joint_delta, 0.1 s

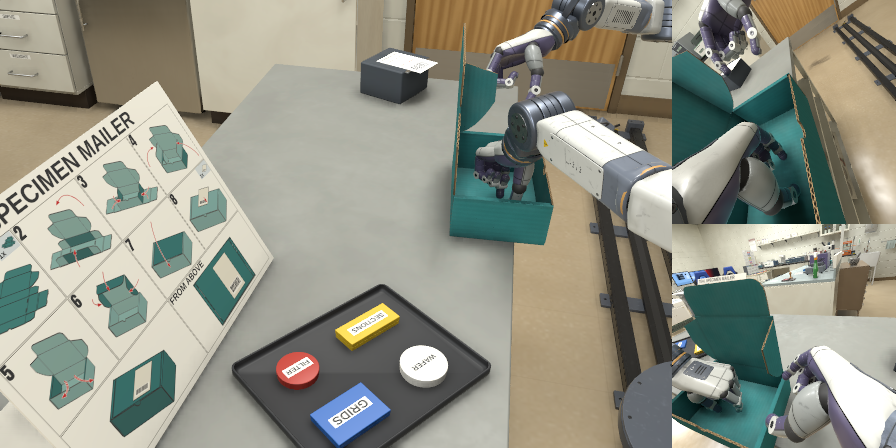R joints 59 50 -57 111 69 -46 62, 566 -73 913, -5 71 -70, 99 13 6, 33, tips 15 14 124, 15 80 125, 6 44 74, -10 40 66, -22 39 60. L joints 76 43 -85 99 88 -51 -15, 546 83 797, 1 0 -100, -38 93 -1, 22, tips 15 -21 124, 15 -73 125, 6 -44 74, -10 -40 66, -22 -40 59. Torso joints 568. Base. Camera 564 1031 1374, 23 -79 -57, -96 -28 0

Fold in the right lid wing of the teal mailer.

R500499499497501501498501t500500500i500500500m500500500r500500500l500500500 L423490589496455451493506t502503501i499494501m500500500r500500500l500500500 B500500500
